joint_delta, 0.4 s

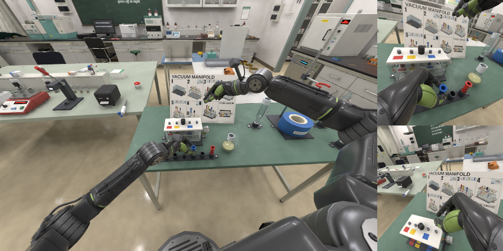R joints 89 72 -80 104 87 -44 65, 555 -270 251, 19 68 -71, 96 -28 0, 0, tips 15 37 124, 16 56 126, 6 43 74, -10 40 66, -21 39 60. L joints 45 12 -63 101 36 -54 72, 438 -165 68, -20 -68 -70, -96 28 0, 2, tips 15 -35 125, 16 -60 125, 6 -44 67, -10 -41 59, -21 -39 54. Torso joints 373. Base. Head -19 42. Camera 102 -29 549, 70 -24 -67, -32 -95 0

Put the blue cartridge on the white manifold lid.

R501500500499501499499501t500500500i500500500m500500500r500500500l500500500 L587476535494569432506498t500492498i501507498m500499497r500500499l500499499 B500500500
